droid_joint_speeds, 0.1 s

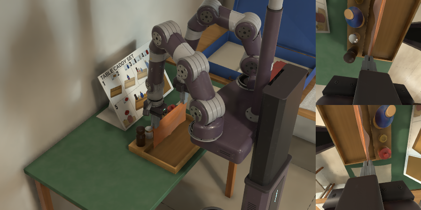R joints -15 17 48 102 -1 14 -74, 350 -113 963, -1 -1 -100, 100 0 -1, 2. L joints -16 32 22 117 0 9 -74, 355 106 964, -1 0 -100, -100 0 1, 2. Torso joints 829. Base. Camera -555 1329 2293, 46 -63 -62, -81 -59 -1

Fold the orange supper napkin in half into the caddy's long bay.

[0.00, 0.23, 0.14, -0.11, -0.04, -0.27, 0.04, 1.00, -0.03, 0.23, 0.13, -0.13, -0.07, -0.24, 0.09, 1.00, 0.000, 0.000, 0.000, 0.00]
